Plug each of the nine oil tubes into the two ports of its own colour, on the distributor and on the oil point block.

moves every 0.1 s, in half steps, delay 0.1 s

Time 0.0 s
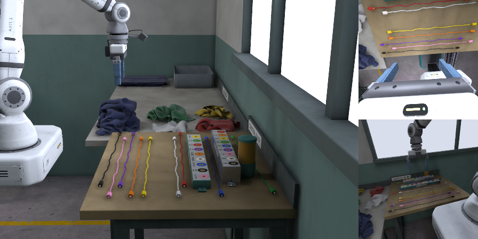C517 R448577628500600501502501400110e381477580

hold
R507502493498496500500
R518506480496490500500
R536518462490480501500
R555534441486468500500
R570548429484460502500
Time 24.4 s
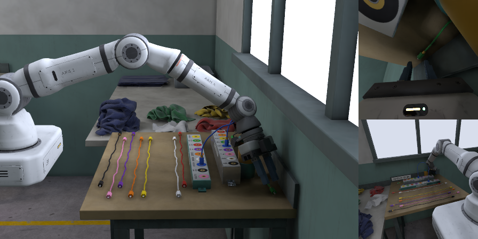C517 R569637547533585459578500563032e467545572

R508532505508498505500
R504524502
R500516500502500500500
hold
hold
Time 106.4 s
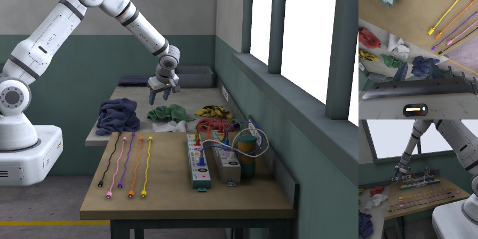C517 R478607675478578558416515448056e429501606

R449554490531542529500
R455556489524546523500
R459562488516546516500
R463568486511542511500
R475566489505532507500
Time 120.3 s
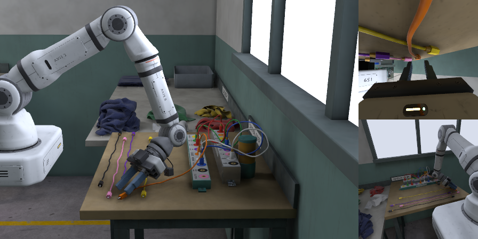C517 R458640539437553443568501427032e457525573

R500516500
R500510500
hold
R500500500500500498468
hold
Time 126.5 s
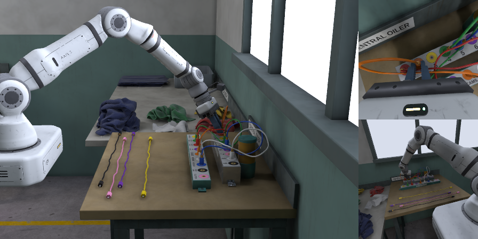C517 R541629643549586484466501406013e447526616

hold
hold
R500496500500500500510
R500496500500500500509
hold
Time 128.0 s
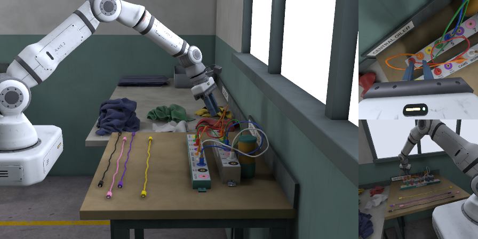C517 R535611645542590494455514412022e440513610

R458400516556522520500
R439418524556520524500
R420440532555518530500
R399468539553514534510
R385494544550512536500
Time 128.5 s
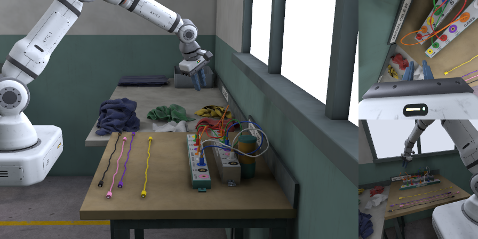C517 R519586652523590537431542441022e428497597

R380518546548514539500
R384536546546518543500
R397552543543522545500
R409566541541528545500
R424576536538532542500
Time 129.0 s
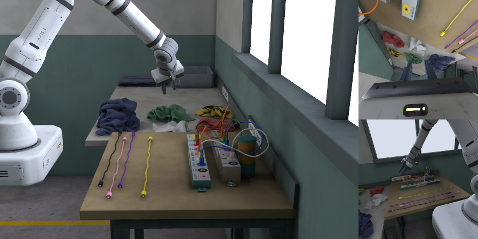C517 R489594663503571571409531473032e422492594

R436586531532536538500
R447590526523536533500
R453592523515534528500
R462590518510528521500
R475588511507520513500
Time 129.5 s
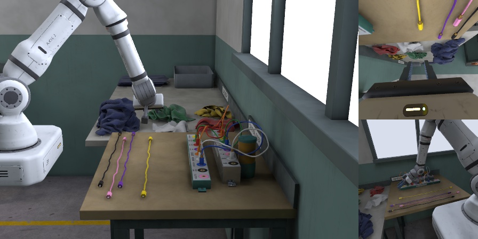C517 R473618671509554583400504509032e431501602

R487578507503512506500
R496562502
R498540500
hold
R500502500
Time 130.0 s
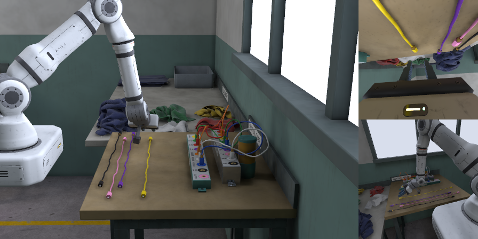C517 R471634672513553584401499516032e440514611

hold
hold
R508516499500506498500
R512530497500512498500
R508536499
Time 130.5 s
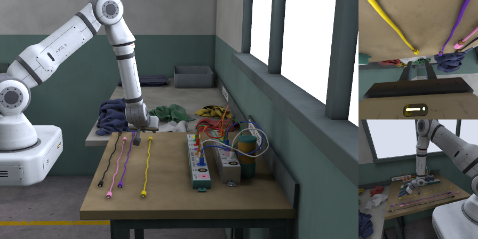C517 R472637672516553583402500519032e441515611

R502534500
R500526500
R500516500
hold
R500502498
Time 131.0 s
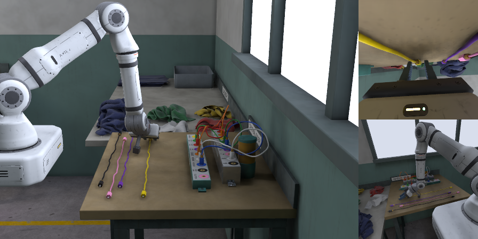C517 R473643672518553583402500521032e445522614

R500500500500500500468
R500500500
hold
hold
hold
hold
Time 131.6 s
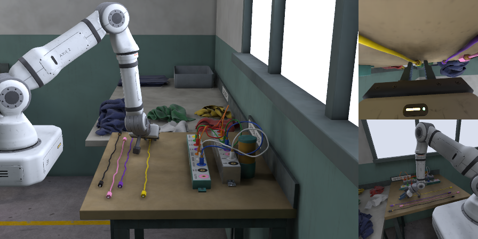C517 R473644672518553583402500521024e445522614

hold
hold
hold
hold
R500474500
R500446500
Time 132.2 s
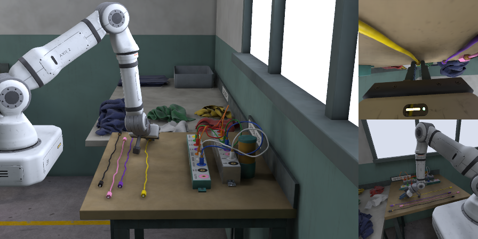C517 R473643672518553583402500521013e445522614

R498424500
R498412500500496502500
R496402504502486502500
R493400505504474504500
R493412507500464504500
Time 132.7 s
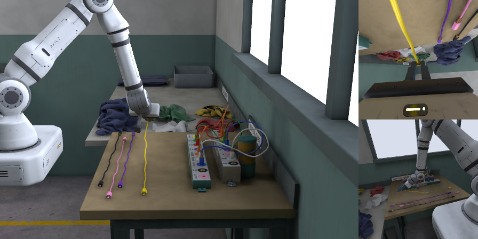C517 R472620672511552584401499514013e434506607

R502426504492456503500
R523436496484456498500
R550444485477460491500
R579450476467466484500
R600456470460472478500
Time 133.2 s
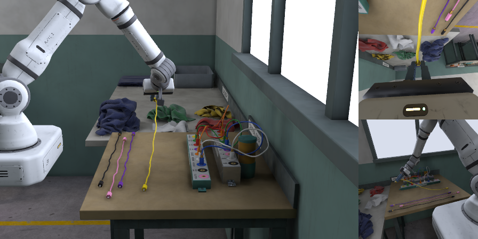C517 R479601671482564575403500477013e429499600

R612466468455480473500
R616480468449486472500
R605502473442490474500
R587528479439494473500
R562554487434496475500
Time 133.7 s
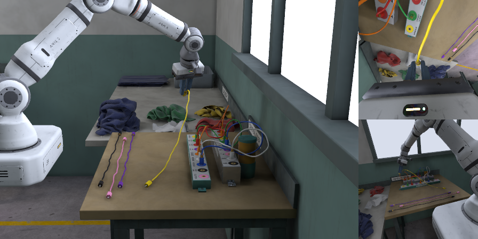C517 R506595664489591540408506460013e436506604

R539574492432496477500
R520594500434494475500
R506606505436492475500
R499600506442490476500
R499588506452490477500
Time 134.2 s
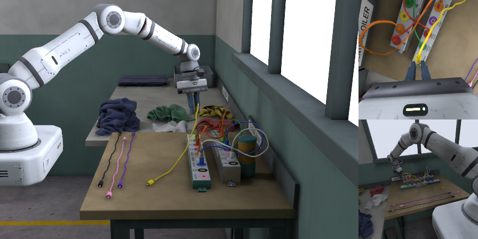C517 R517618662513596475412500453013e441524623

R500568502468492480500
R498548498481494488500
R498524498490498495500
hold
hold
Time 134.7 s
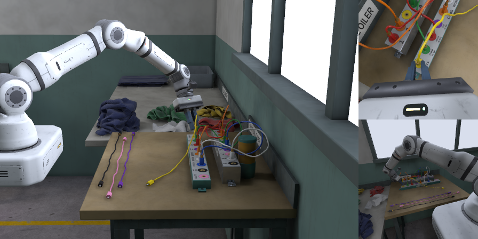C517 R517631662526586456414500449013e441537634

R498500500
hold
R500504498
R501508494500500502500
R501508494
R500506498
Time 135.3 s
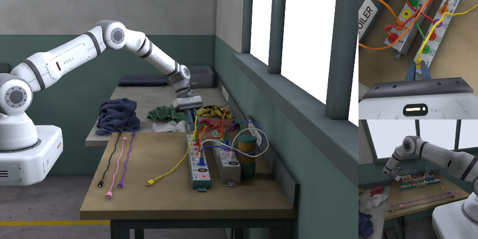C517 R517632662526586456414500449013e441538634

R500506500
R500510500
R500516500
R498520500502500500500
R498526500504500502500
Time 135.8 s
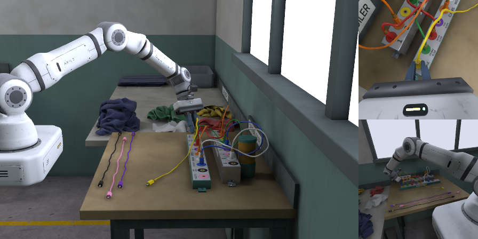C517 R517634661526586456414500449013e442539634

R498534500
R498542502504500504500
R498548502505500507500
R498542500
R498540500
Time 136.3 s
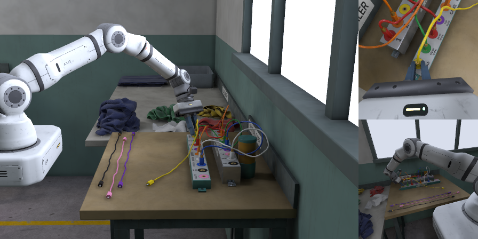C517 R518636662526586456414501449013e442541635

R498520500502500504500
R498500500500500502500
R498496498500500502500
R498496498500500500500
hold
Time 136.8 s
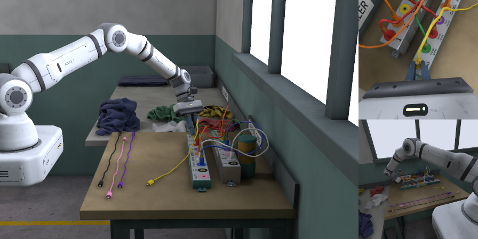C517 R518636662526586456414500449013e442540635

hold
R500498500500500500500
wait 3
R500498500500500500510
R500498500500500500509
hold
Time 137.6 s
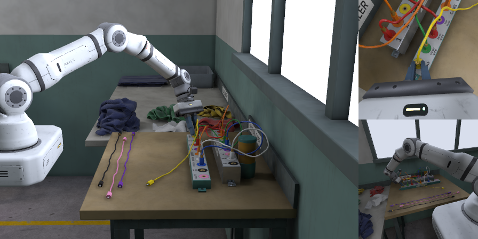C517 R518636662526586456414500449013e442540635

R498500500
R496492502
R491472511498498502500
R488446515498490504500
R489416513495478508500
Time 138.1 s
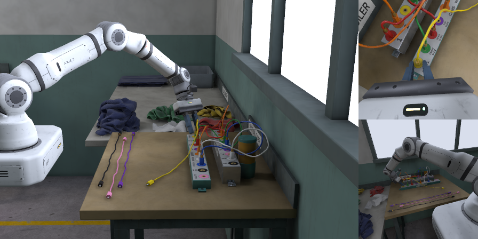C517 R517633663526586456414499449022e441538635

R491392505493466511500
R492380499490458515500
R486382484486454519500
R474396461481450524500
R461418435476448532500
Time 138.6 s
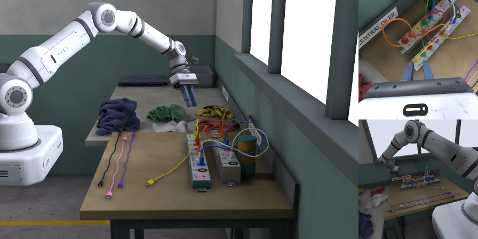C517 R514605663530586459436485424022e433520629

R449446412472452537500
R443472397469456541510
R438492387471462545500
R434504380473466549500
R435512378474468552500
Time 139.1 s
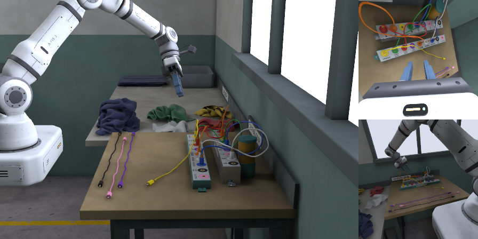C517 R500592639520584449485452414032e424502616

R437518379476470552500
R441522377480474554500
R447524376484474559500
R455528376487474563500
R463532379491478563500
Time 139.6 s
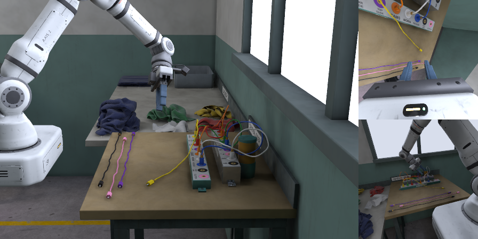C517 R483597606496577436537442428032e423496605

R472536382499480564500
R482542387505480565500
R487550396510482561500
R491558411510486553500
R496568429512490541500
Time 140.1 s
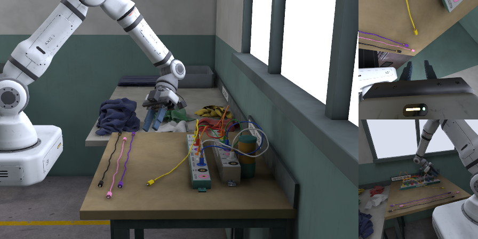C517 R476607575467567433576478439032e435502594

R495578449509494529500
R497584474504496515500
R499580492502498504500
R500566500
R500548502
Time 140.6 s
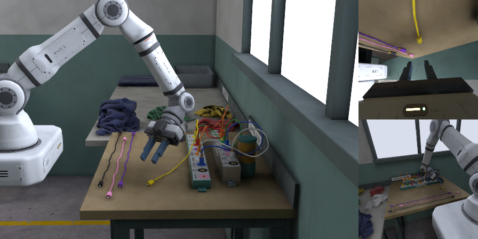C517 R476628563455561435582501443032e450517590

R500524502
hold
hold
hold
hold
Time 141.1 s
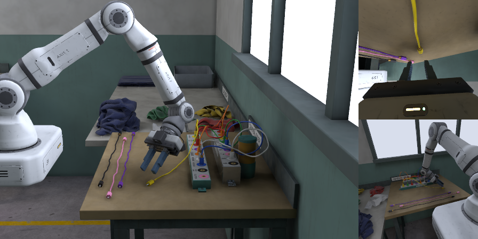C517 R476635563455562435582500443032e453521591

R507514495500494500500
R513530491502490500500
R511536495502492500500
R502532498
R498524500
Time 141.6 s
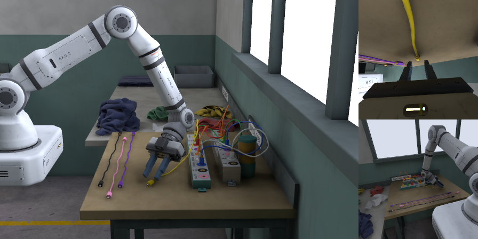C517 R478641562458562434585501447032e455524591

R500516500
R500508500
hold
hold
R500500500500500500468
hold
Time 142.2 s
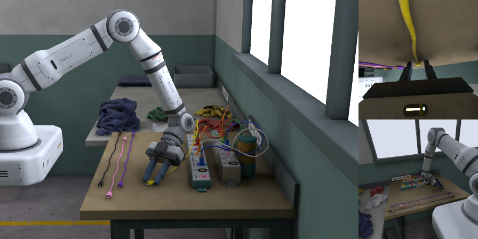C517 R477644562458562434585501447032e457527591

hold
hold
hold
hold
hold
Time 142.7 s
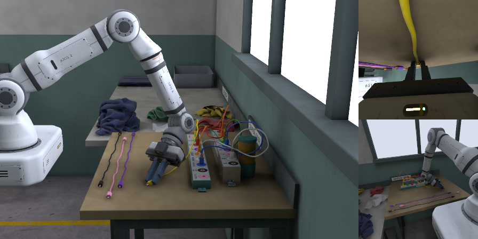C517 R477644562458562434585501447013e457527591

hold
R498472500
R500444500
R500422502498500498500
R504412504498500496500
R515406512500502486500
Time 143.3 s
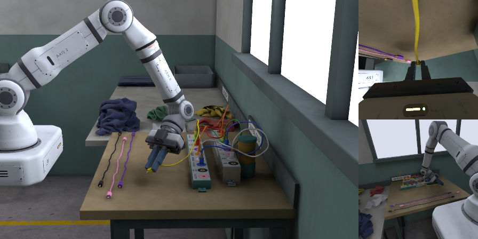C517 R478631562459562433585500448013e452520591

R524402521499502472500
R537400534500504460500
R545398545503504450500
R555400552506506442500
R564402559509510437500
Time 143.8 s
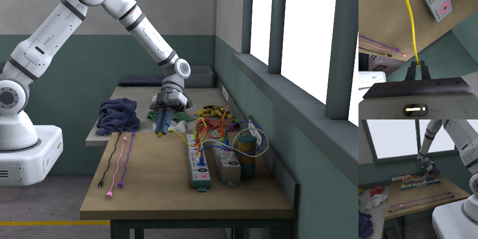C517 R487604571481574435578471445013e434500590

R573408568513512433500
R582418577517512433500
R590436584521514438500
R597456591524516442500
R602480595526518446500
